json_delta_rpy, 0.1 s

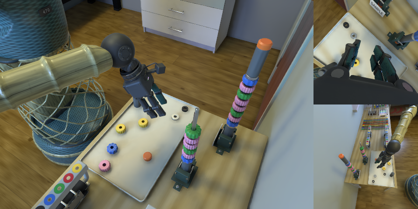R 766 -119 133, 39 17 -91, 40 -92 0, 39. Camera 995 -513 663, -33 57 -75, 87 49 -2

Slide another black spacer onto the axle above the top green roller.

{"arm": {"position": {"x": -11.1, "y": 13.7, "z": -15.1}, "rotation": {"roll": -0.9, "pitch": 2.2, "yaw": -0.1}}}
